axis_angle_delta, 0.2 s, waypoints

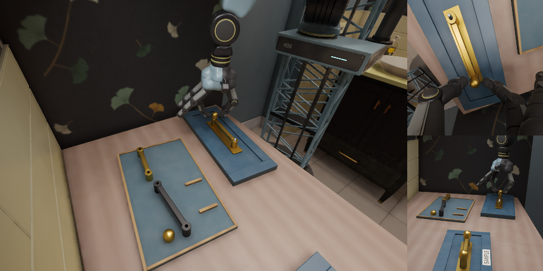R 582 -64 77, 0 -1 -100, 79 -62 0, 31, tips 0 -28 176, 30 124 157, 0 26 179, -30 126 156. Base. Camera 1058 355 461, -56 -55 -61, -73 68 5

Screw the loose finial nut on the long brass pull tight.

position: 0.0 0.0 0.1; rotation: 0.01 0.00 1.00 27.5; gripper: 3.1; thumb: 0.0 0.0 0.0; index: 0.0 -0.1 0.1; middle: 0.0 -0.1 0.0; ring: 0.0 -0.1 0.0
base: 0.1 0.0 0.0
